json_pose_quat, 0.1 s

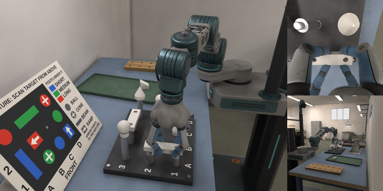R 332 592 90, 1 0 -100, -71 71 -1, 45, tips 0 -32 157, 32 0 157, 0 32 157, -32 0 157. Base. Camera 296 1174 571, 16 -87 -47, -98 -18 0
{"arm": {"position": [0.332, 0.592, 0.090], "rotation": [0.004, -0.381, 0.924, -0.002], "gripper": 0.045, "thumb": [0.000, -0.032, 0.157], "index": [0.032, 0.000, 0.157], "middle": [0.000, 0.032, 0.157], "ring": [-0.032, 0.000, 0.157]}, "base": [0.000, 0.000, 0.000]}

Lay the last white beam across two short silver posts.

{"arm": {"position": [0.332, 0.592, 0.087], "rotation": [0.005, -0.382, 0.924, 0.001], "gripper": 0.030, "thumb": [0.000, -0.020, 0.153], "index": [0.016, 0.000, 0.150], "middle": [0.000, 0.015, 0.150], "ring": [-0.013, 0.000, 0.150]}}
